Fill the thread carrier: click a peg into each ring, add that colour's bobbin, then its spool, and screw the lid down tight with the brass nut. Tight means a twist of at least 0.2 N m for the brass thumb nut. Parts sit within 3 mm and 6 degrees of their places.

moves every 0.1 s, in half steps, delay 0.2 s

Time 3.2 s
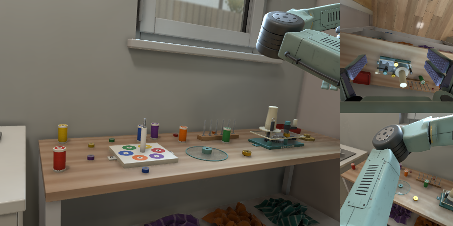C511 R639512467500600500421500439120e566479422

hold
B501502499
B504506498
B509511495
B514517493
B519523490
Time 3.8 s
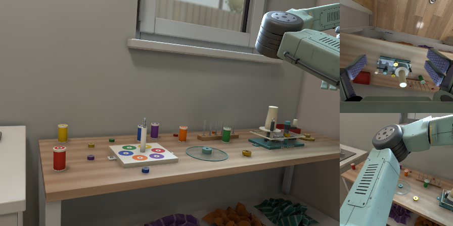C511 R638512467500600500421500439120e566479422

B522528489
B526533486
B528537485
B532540483
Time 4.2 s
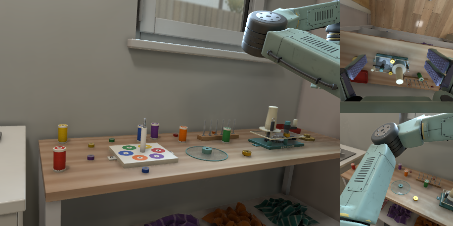C511 R630512468500600500419500441120e557479425

B534542482
B535544482
B534544482
B535544482
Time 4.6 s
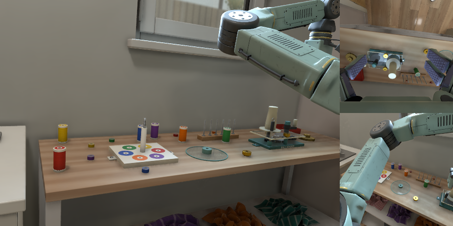C511 R616512470500600500416500445120e542479430

B534542482
B533541482
B532540483
B529536485
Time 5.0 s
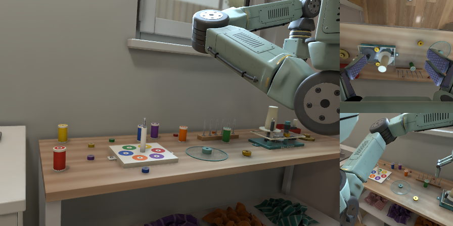C511 R602512472500600500414500450120e526479436

B525532487
B522528488
B518523490
B513517493
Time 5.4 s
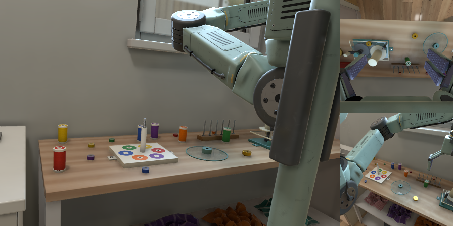C511 R590512475500600500412500453120e512479442

B508511496
hold
hold
hold
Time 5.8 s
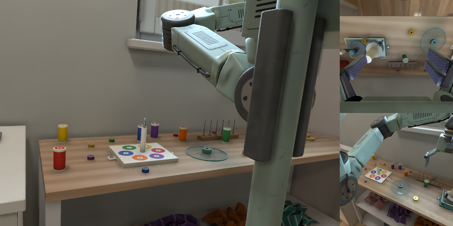C511 R585512476500600500411500455120e505479445

hold
hold
R485504508500492500500
R467512517500484500500
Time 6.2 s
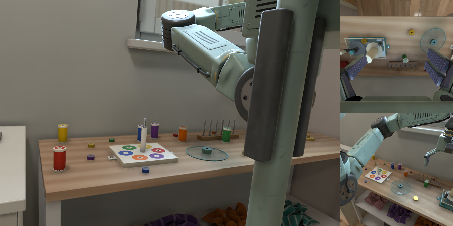C511 R585512476500600500411500455120e505479445

R443528530500472500500
R425544538500464500460
R415554543500460500460
R415556543500460500460
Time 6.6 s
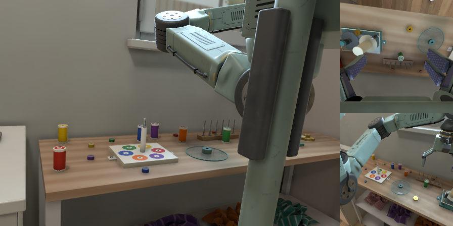C511 R577516480500600500418500443120e500481443

R415556543500460500460
R417556545500460500460
R417554545502460501460
R418554543502460501460
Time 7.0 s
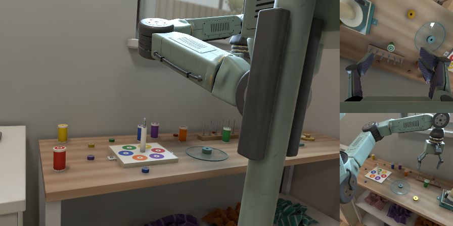C511 R559527489501600500437500422093e490487437

R421552540502462501460
R429548537500466500460
R452542525500478500460
R477534512500488500467
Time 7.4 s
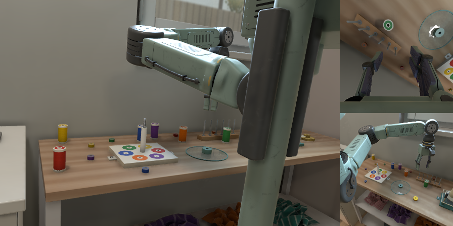C511 R543538498500600500461500408056e483492433

R495520503
hold
hold
hold
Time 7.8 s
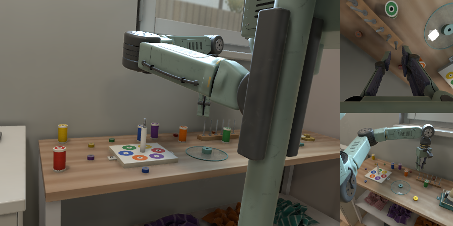C511 R538544501501600500469500405020e481496431

hold
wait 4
R502516501
R502532501
R503548500
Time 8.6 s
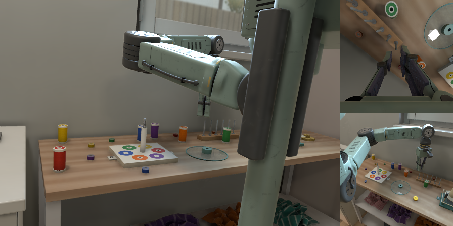C511 R538544501500600500469500405019e481496431

R500550500
R500544500
R498534499502500501500
R500520500
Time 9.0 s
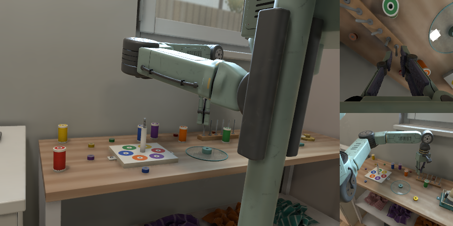C511 R538554501500600500469500405019e481500432

hold
hold
R500498500500500500481
hold
hold
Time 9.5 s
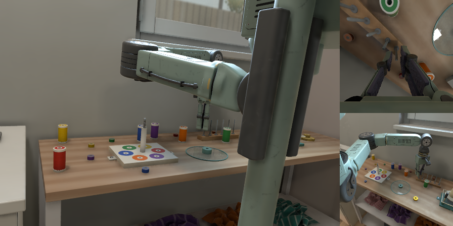C511 R538557501500600500469500405019e480502431

hold
hold
hold
hold
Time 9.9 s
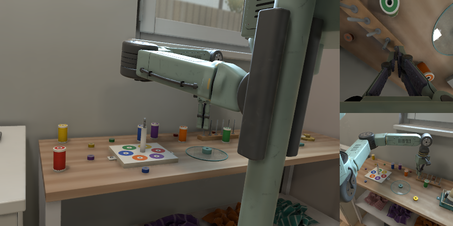C511 R538557501500600500469500405004e480502431

hold
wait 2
R500482500
R498460499
R488434490
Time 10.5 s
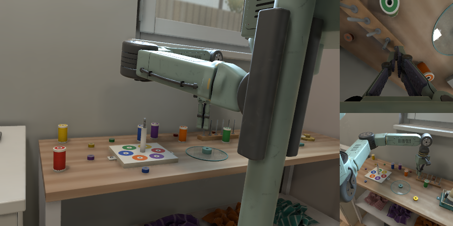C511 R538557501500600500469500405004e480502431

R473422479
R444438460
R421462445
R409486438
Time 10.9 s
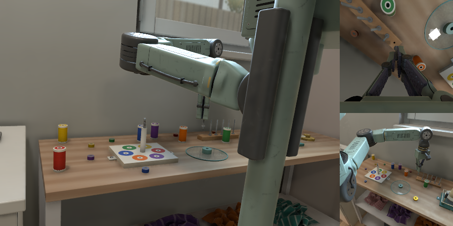C511 R536545499500600501469501405004e479496429

R407492436e453490407
R406496435e461476401
R407494436
R406494435
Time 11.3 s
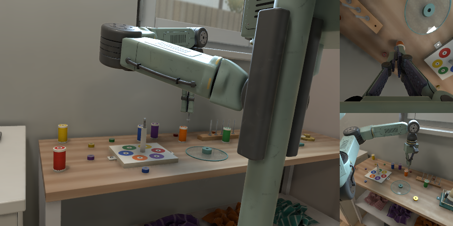C511 R518540487500600501469501405004e469494412

R408496435
R411498432
R412502427e488496400
R417510421e497482395
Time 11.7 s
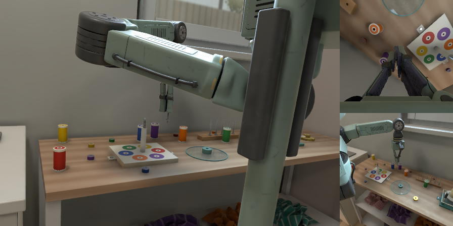C511 R500539474500600501469501405004e463493392

R424518417e502490396
R439528411e502516396
R447536408
R462542412
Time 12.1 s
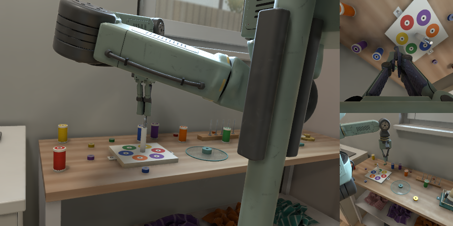C511 R483541458500600501469500405004e462492371

R472544418
R486544443
R493536471
R497522492
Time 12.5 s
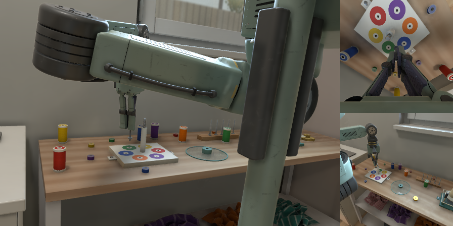C511 R474549440500600501469501405004e463499350

R498508499
hold
hold
R500506500
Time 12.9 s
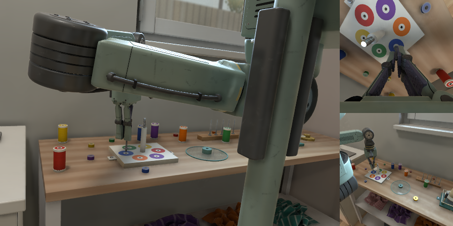C511 R473554436500600500469500405004e464502346

R499514502
R499518502
R502518501
R502520501
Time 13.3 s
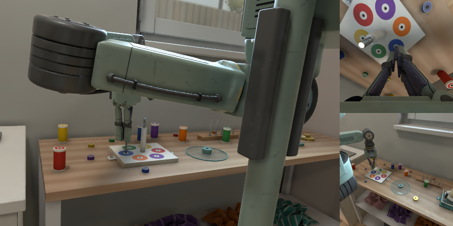C511 R473556436500600500469500405004e464502346

R500524500
R500522500
hold
hold
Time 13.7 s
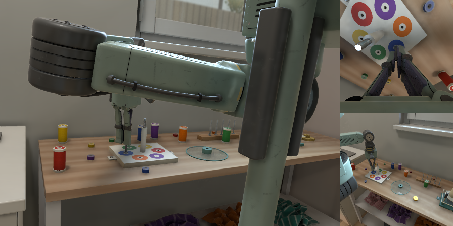C511 R473558436500600500469500405004e464503346

R500508500
R500502500
R500500500
R500498500
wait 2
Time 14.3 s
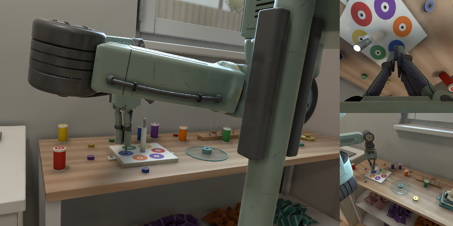C511 R473558436500600500469500405004e464503346

R500496500500500500511
hold
hold
hold
hold
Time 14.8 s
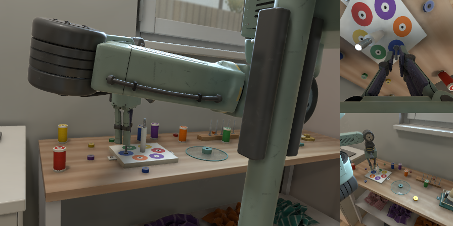C511 R473557436500600500469500405017e464503346

hold
R500476500
R502446501
R508414506500498500500
R518398516500492500500
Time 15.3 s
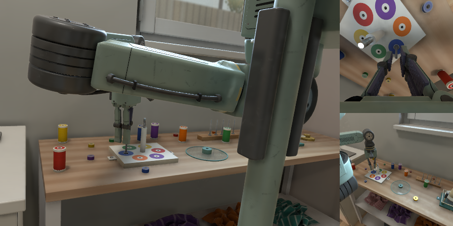C511 R473554436500600500469500405017e464502346

R540404537500484500500
R560424556498476499500
R575448572498470499500
R583466579500466500500
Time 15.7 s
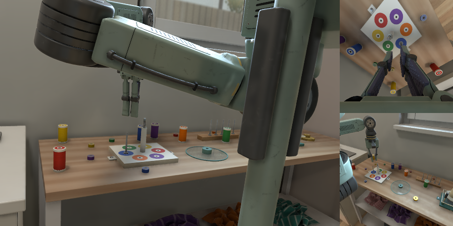C511 R479535441500600500476500403017e465492351

R589486581500464500500
R590500582501464498500
R589512581501466498500e506496610
R587520580500468500500e509506610
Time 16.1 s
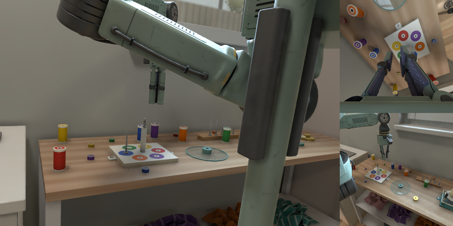C511 R495529457500600499500499400017e465481370

R589526581500468500500e517504612
R587526583503468500500e522516613
R584526580503468500500e527520610
R584528580501468498500e537510605
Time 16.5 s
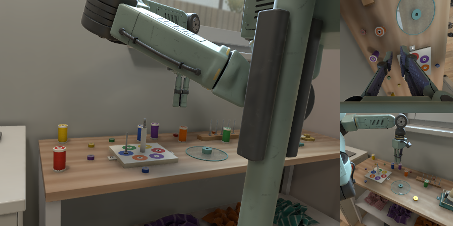C511 R514533473500600499523499403017e468479393

R587528580500466500500e549500603
R587528580502468501500
R580528576503470500500
R574526571503472500500
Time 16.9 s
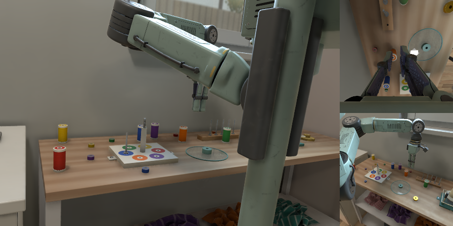C511 R531539490500600499544499410017e475481416

R552528550503480500500
R531530529503488500500
R509522511
hold
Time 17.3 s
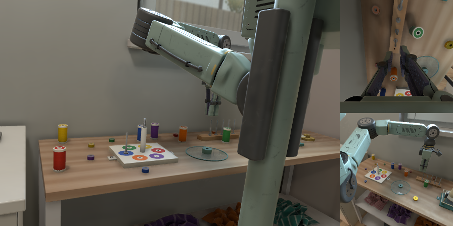C511 R545544502499600499559500419017e487482432

hold
R498500499500500500500
hold
R499514502
R499526502
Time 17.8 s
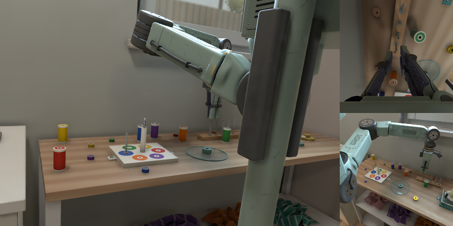C511 R545546502500600500560500420017e487484433

R500540500
R500542500
R500538500
R500528500
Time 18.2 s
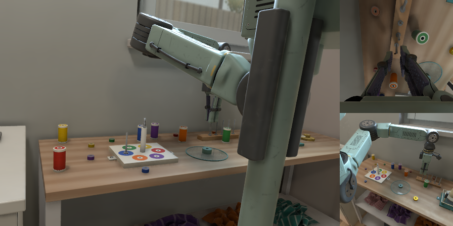C511 R545551503500600500560500420017e487486434

R500516500
hold
hold
R500500500500500500483
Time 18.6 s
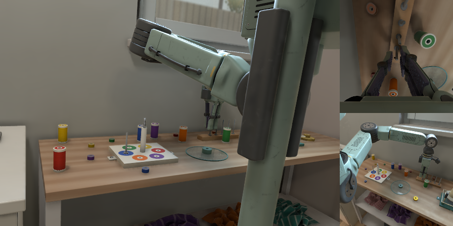C511 R545557503500600500560500420017e486489434

hold
hold
hold
hold
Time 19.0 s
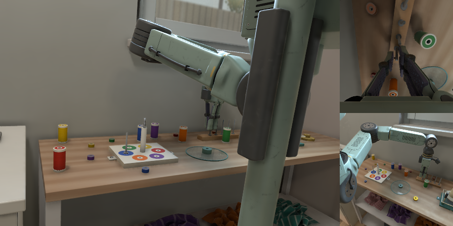C511 R545557503500600500560500420009e486489434

hold
hold
hold
hold
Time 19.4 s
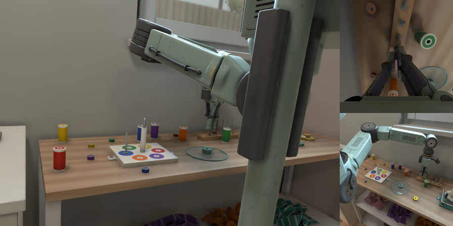C511 R545557503500600500560500420004e486489434

hold
R500480500
R497464495
R477464465
R458478432
R440490410
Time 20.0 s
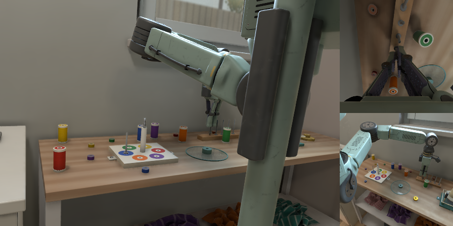C511 R545553502500600500560500420004e486487434

R437498401
R435502397
R435500397
R434500399
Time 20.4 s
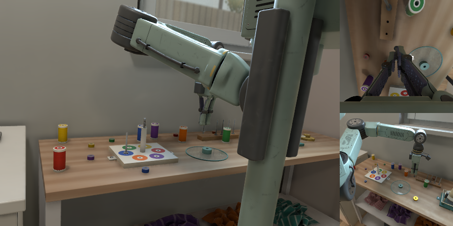C511 R535551486500600501560501420004e476484417

R432502397
R432502395
R432500397
R430500403
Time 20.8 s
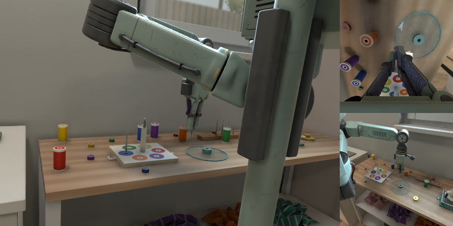C511 R521551465500600501560501420004e466483394

R425502407
R418502411
R411502416
R408502426
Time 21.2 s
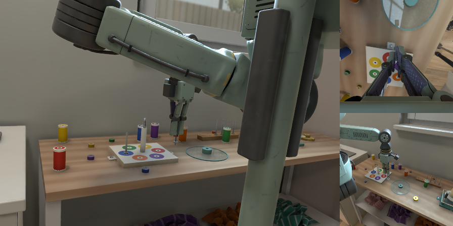C511 R507551446500600501560501420004e463486366

R410504439
R436512461
R463522479
R484518491
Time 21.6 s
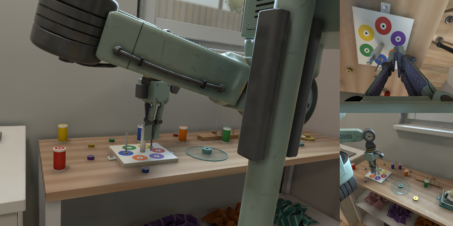C511 R489551430500600500560500420004e468492342

hold
hold
hold
R500508503
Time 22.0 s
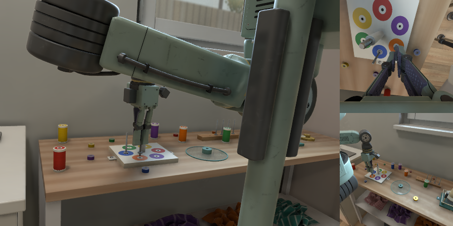C511 R484554427500600500560500420004e469494338

R500514503
R502518501
R500518500
R500520500
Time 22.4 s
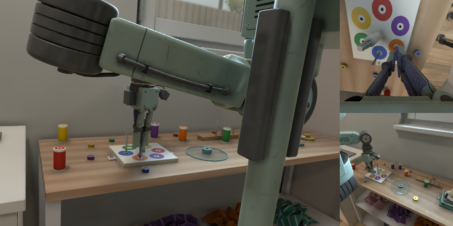C511 R484556428500600500560500420004e468495339

R500524500
hold
hold
hold
